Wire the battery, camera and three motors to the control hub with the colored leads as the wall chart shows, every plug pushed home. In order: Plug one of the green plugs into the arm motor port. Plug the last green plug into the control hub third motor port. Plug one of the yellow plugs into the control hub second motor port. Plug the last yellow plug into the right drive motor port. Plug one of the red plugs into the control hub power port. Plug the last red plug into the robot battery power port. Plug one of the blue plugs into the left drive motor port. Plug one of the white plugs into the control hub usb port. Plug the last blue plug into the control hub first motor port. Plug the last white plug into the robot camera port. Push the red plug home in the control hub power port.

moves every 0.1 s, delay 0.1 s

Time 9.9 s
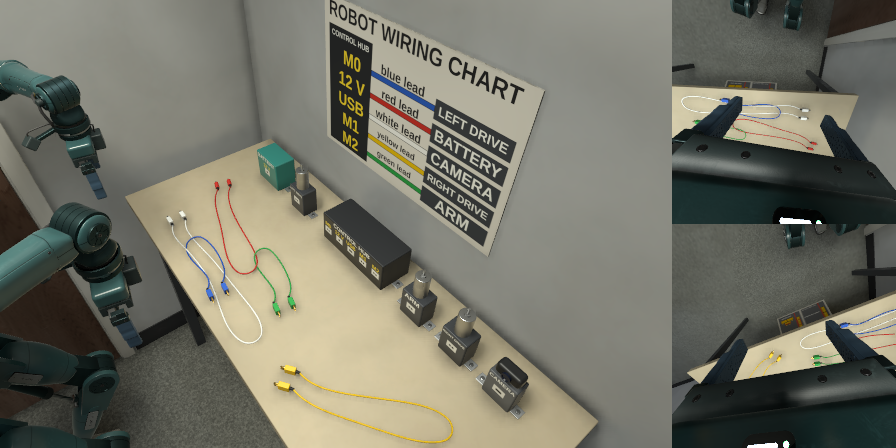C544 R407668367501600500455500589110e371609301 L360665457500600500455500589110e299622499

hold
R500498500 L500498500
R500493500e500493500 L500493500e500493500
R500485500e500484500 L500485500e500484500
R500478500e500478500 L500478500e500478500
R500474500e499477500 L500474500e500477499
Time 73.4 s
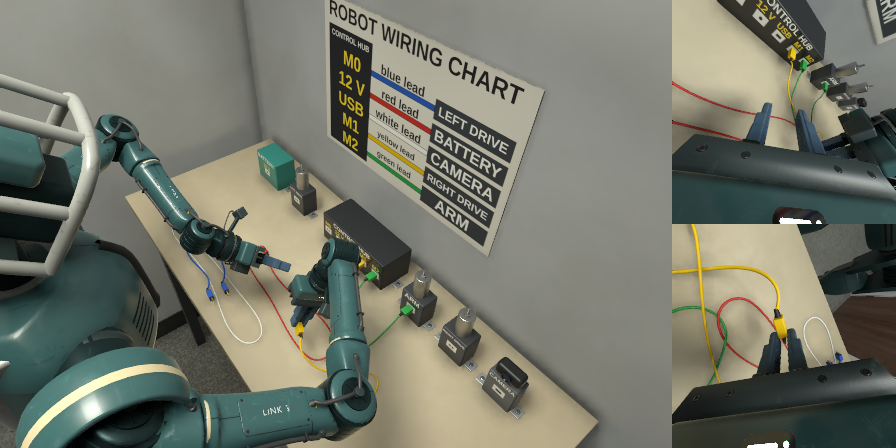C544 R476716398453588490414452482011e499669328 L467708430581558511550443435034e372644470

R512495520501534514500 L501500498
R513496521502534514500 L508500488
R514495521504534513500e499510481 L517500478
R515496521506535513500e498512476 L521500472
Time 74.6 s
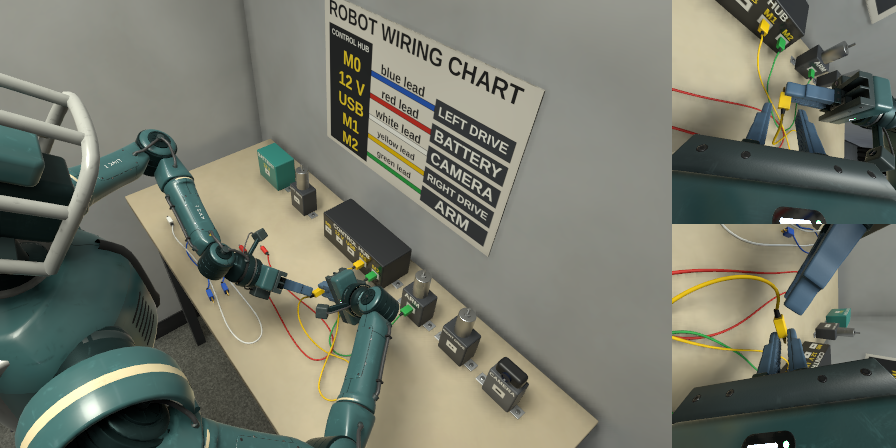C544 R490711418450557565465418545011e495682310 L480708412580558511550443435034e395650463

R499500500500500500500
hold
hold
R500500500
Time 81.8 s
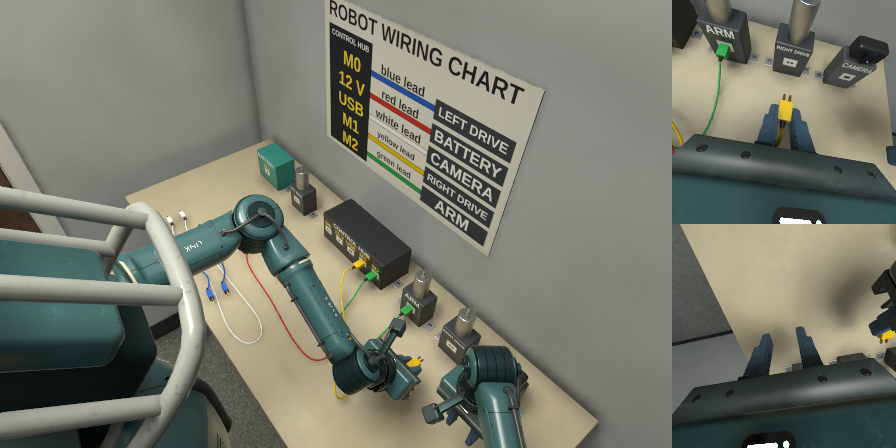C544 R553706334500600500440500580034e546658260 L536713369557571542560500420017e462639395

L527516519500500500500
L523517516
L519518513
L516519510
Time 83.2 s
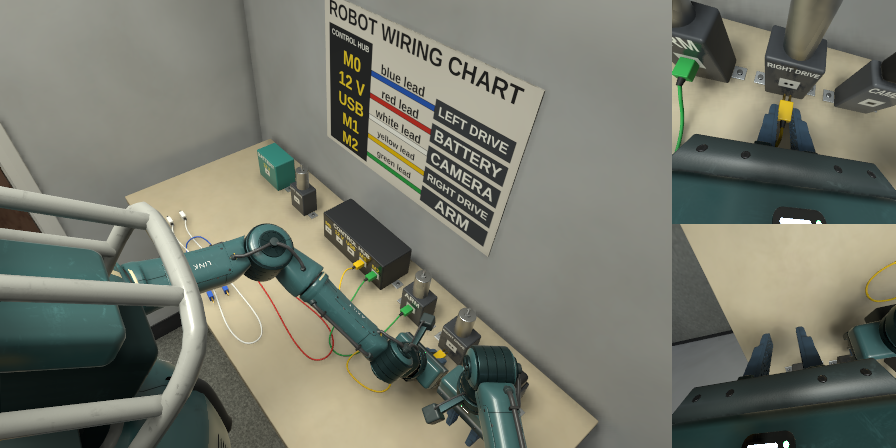C544 R553706334500600500440500580034e546658260 L553727381556571542560500420017e465649388

L506500504
L505500504
L504500504
L504500504
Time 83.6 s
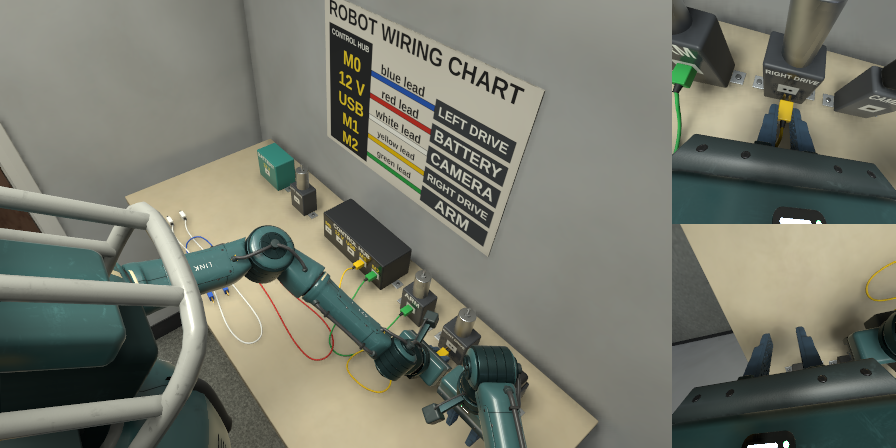C544 R553706334500600500440500580034e546658260 L555727382556571542560500420017e466650387

L504500504
L505500503
L505500504
L506499504
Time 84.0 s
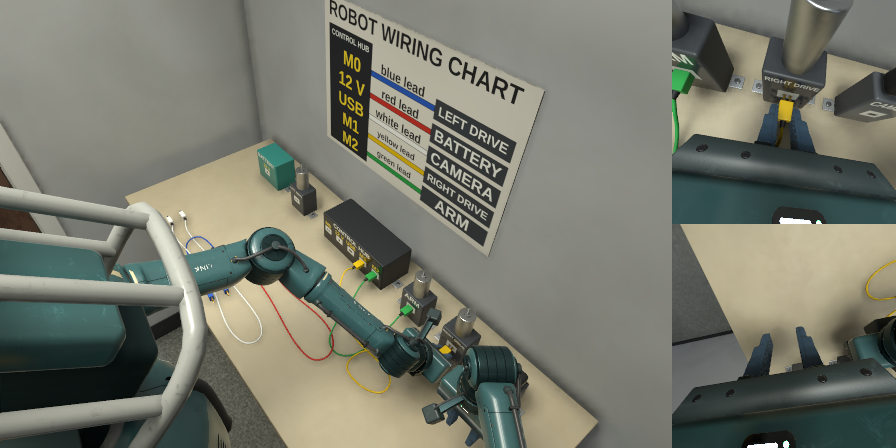C544 R553706334500600500440500580034e546658260 L557727384556571542560500420017e466650386

L507499505
L508499506
L509500507501500499500
L510500507
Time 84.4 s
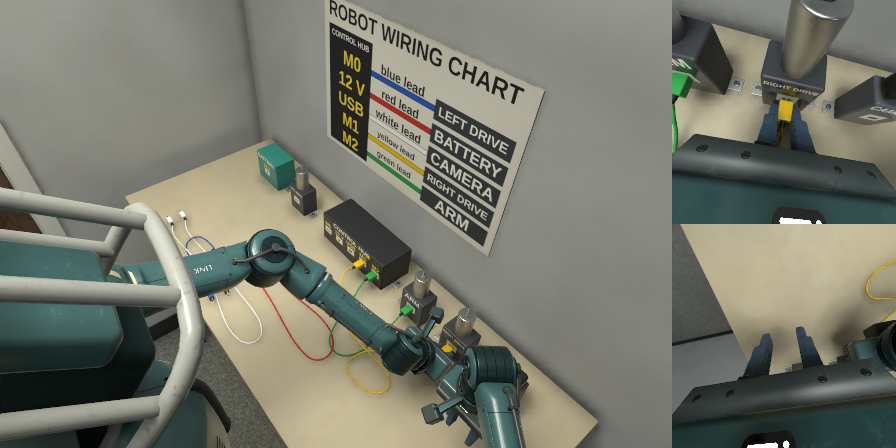C544 R553706334500600500440500580034e546658260 L558727384555572542561500421017e467650385

L507500505
L503499502
L501499501
L499499499
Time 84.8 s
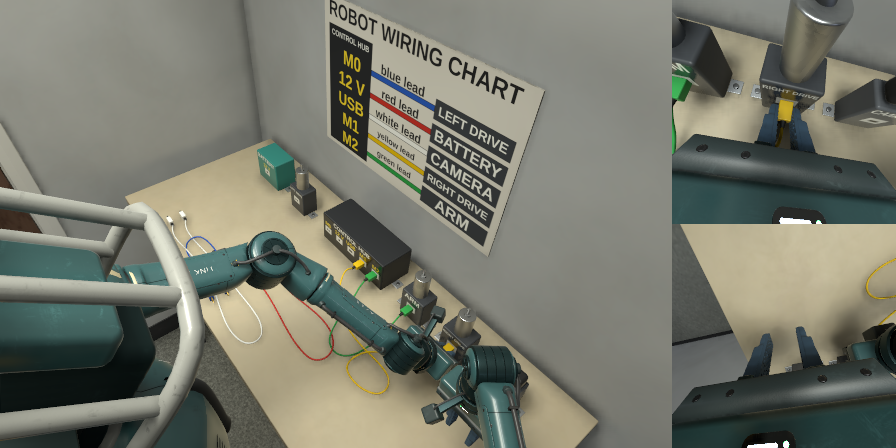C544 R553706334500600500440500580034e546658260 L558727385556571543561500421017e467651385

hold
hold
hold
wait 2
L499499499500500500517
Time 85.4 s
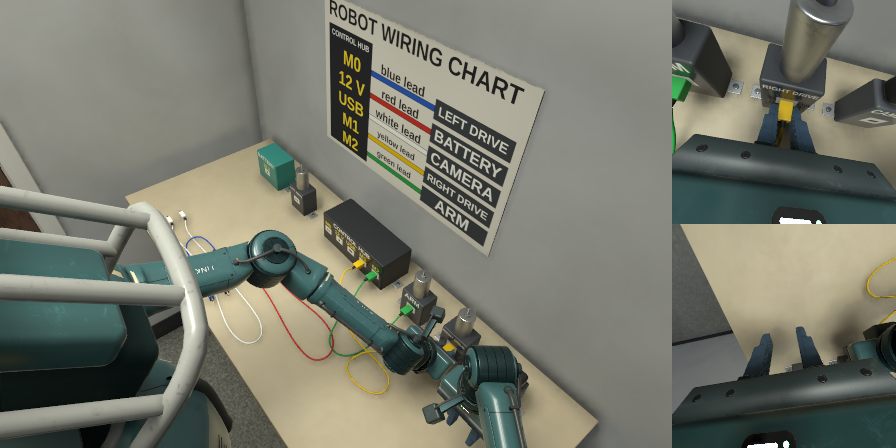C544 R553706335500600500440500580034e546658260 L558727385556571543561500420017e467651385

hold
hold
hold
hold
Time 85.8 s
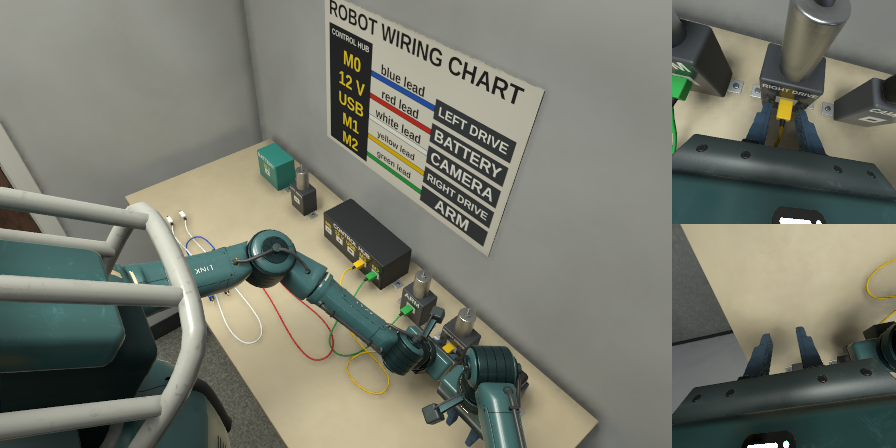C544 R553706334500600500440500580034e546658260 L558727385556571543561500420034e467651385

hold
L496494497
L489483492e498483510
L483475489
L480474490
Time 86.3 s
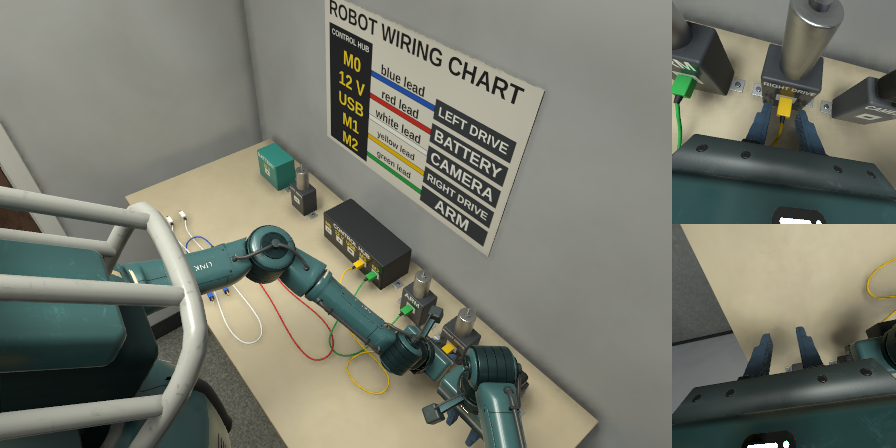C544 R553706334500600500440500580034e546658260 L556724383556571543561500420034e466648387

L477477496500498500500
L474481505500494500500
L469487516500489500500
L464493526500484500500
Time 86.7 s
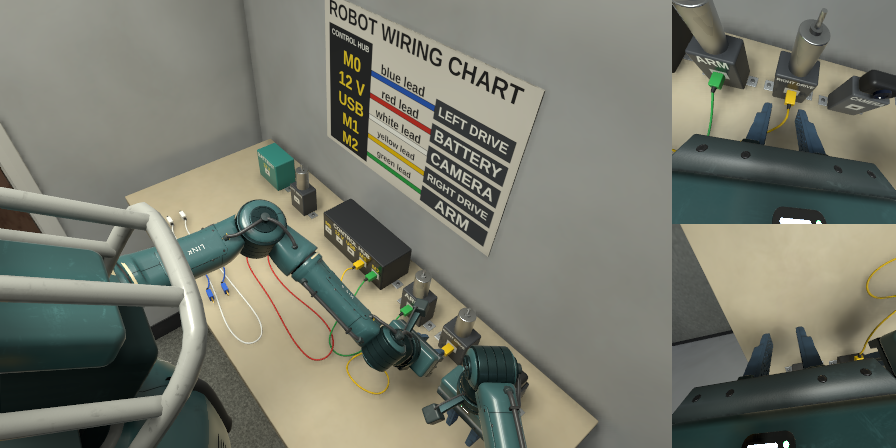C544 R553706334500600500440500580034e546658260 L548715381556571544562500421034e462640394

L461498533500481500500
L459500538500480501500e480496519
L457501541500479501500e480495518
L457501542500479500500
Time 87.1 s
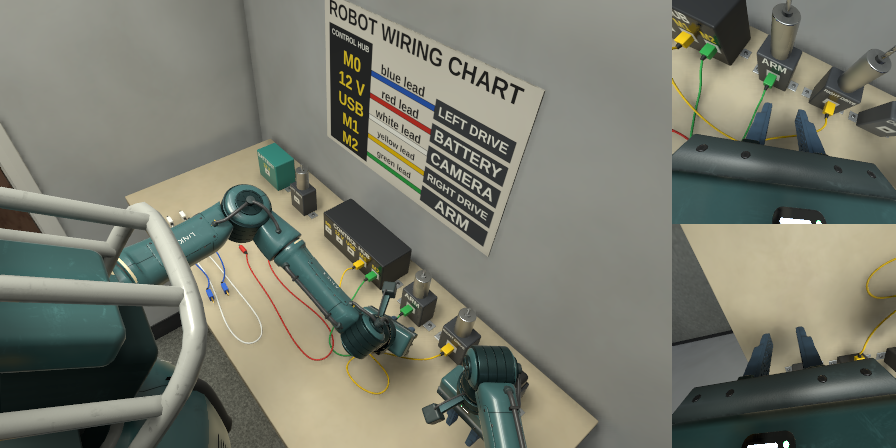C544 R553706334500600500440500580034e546658260 L531712394542571557580500440034e455638402

L457501541500480500500
L456501540500480500500
L456502539500480501500
L457502540501479501500
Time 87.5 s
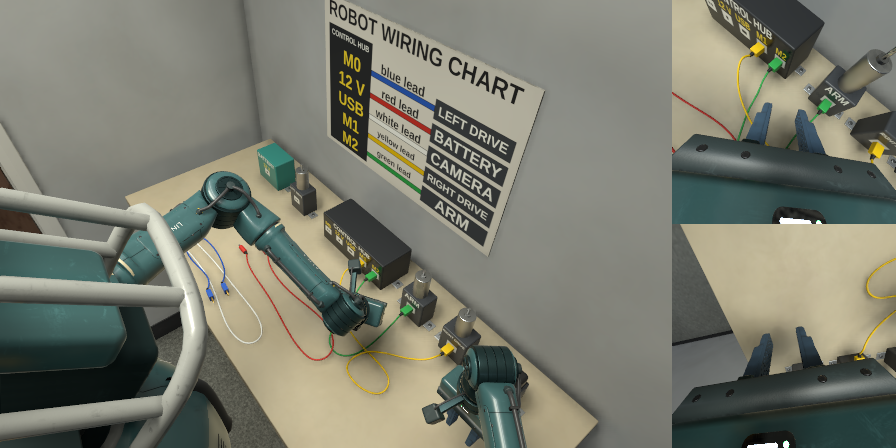C544 R553706334500600500440500580034e546658260 L513713410525571566594499466034e444637410

L457501540501479500500e477497512
L457501539500480500500
L457500539500480500500
L456501538500480501500
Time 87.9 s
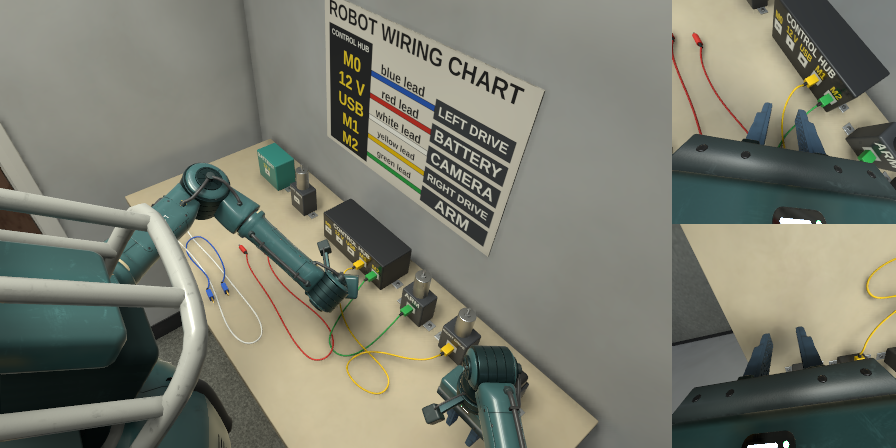C544 R553706334500600500440500580034e546658260 L495713426504571571600500494034e434636415

L456501538500480501500
L457501537500480500500
L457501538501480500500
L457501537501480500500e480497504
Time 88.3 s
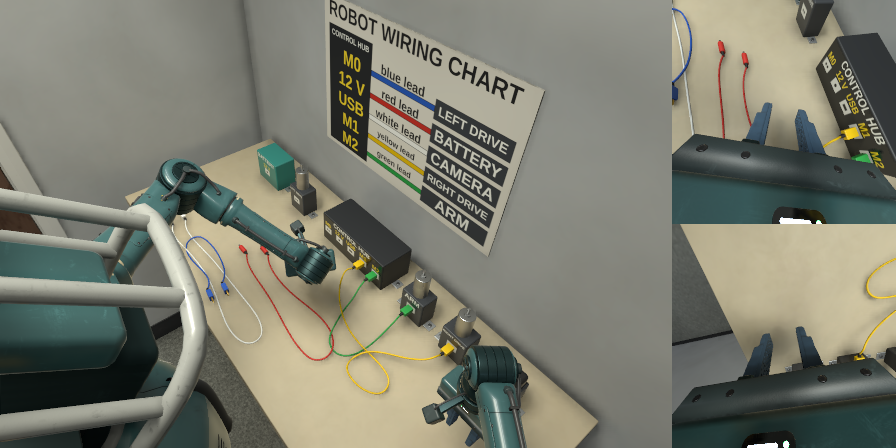C544 R553706334500600500440500580034e546658260 L476714442484571568597500523034e422637419

L458502536500480500500e483498503
L460504534500480500500
L463509530500483500500
L470512526500489500500
